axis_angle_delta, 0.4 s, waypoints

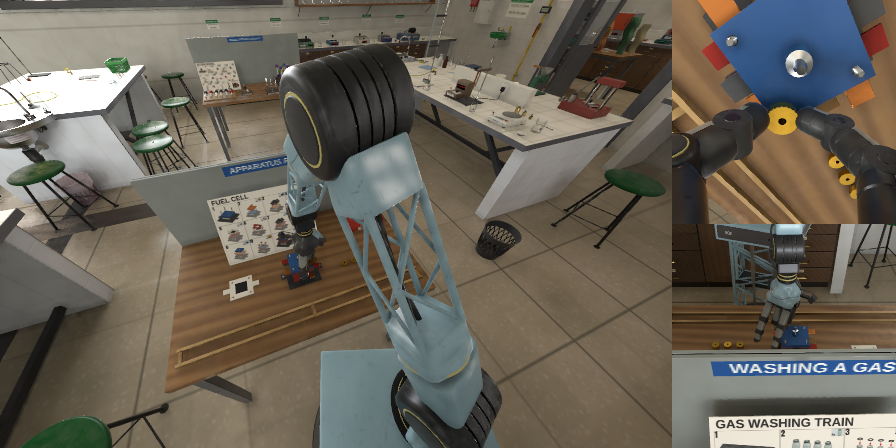R 533 290 893, 1 0 -100, 96 -27 1, 19, tips 0 -24 175, 30 108 171, 0 19 177, -30 114 166. Camera 20 201 1644, 69 -2 -73, -3 -100 0

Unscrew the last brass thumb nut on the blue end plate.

position: 0.0 0.0 0.0; rotation: 0.00 0.01 1.00 45.5; thumb: 0.0 -0.1 0.0; index: 0.0 0.2 -0.1; middle: 0.0 0.1 0.0; ring: 0.0 0.1 -0.1
